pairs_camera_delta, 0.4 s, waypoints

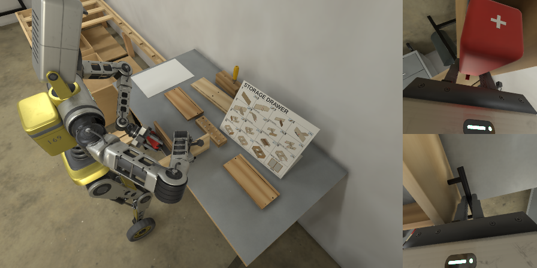R -82 142 1074, 0 60 80, 56 67 -49, 11. L -220 62 1142, 81 54 23, 59 -76 -28, 42. Base. Camera 1001, 0 -60 -80

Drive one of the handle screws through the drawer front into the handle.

R: position x=-4 y=-4 z=+1 rotation rx=+1.0 ry=+0.5 rz=+1.5 grip=-11 | L: position x=+3 y=+3 z=-3 rotation rx=-0.1 ry=+0.7 rz=+0.1 grip=-40 | base forward=+0 left=+0 turn_left=+0.0
